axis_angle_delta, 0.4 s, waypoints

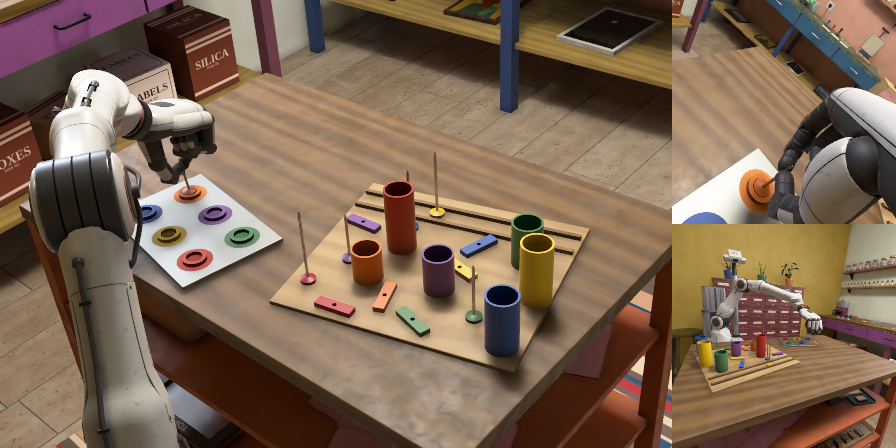R 637 484 62, 18 2 -98, 98 9 18, 0, tips 24 56 154, 27 76 156, 9 64 89, -14 61 79, -31 60 72. Base. Camera -312 -599 902, 64 51 -57, 57 -82 -10

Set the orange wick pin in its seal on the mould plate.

position: 0.9 0.0 -0.4; rotation: -0.11 0.99 -0.01 9.4; thumb: 0.2 0.9 -0.4; index: 0.2 -0.9 -0.5; middle: 0.0 0.0 0.0; ring: -0.1 -0.1 0.0; little: 0.0 0.0 0.0
base: 0.0 0.0 0.0
